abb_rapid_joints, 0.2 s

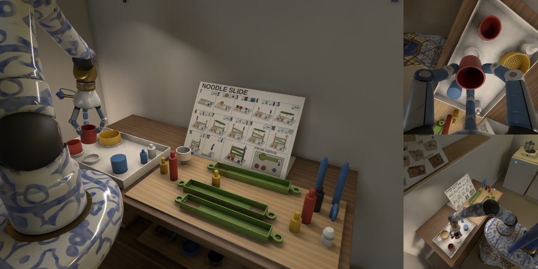R joints -57 33 -24 105 28 48 17, 397 310 147, -8 12 -99, 100 0 -8, 50, tips 0 -33 146, 28 16 146, -29 16 146. Torso joints 572. Base. Camera -151 -484 554, 78 45 -44, 50 -87 0
MoveAbsJ [-56.7,32.6,-23.8,105.4,28.5,47.6,16.8], vmax, fine, tool0;
g_MoveTo 49.6;
Set_thumb [0.0,-33.3,145.9];
Set_index [27.9,15.7,145.9];
Set_middle [-29.0,16.0,145.6];
Set_torso [572.0];
Set_base [0.0,0.0,0.0];

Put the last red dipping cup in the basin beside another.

MoveAbsJ [-55.0,37.1,-20.9,105.7,31.5,42.4,14.5], vmax, fine, tool0;
g_MoveTo 34.9;
Set_thumb [0.0,-18.6,141.2];
Set_index [9.9,5.7,138.9];
Set_middle [-10.0,6.0,138.6];
Set_base [0.1,0.2,0.0];
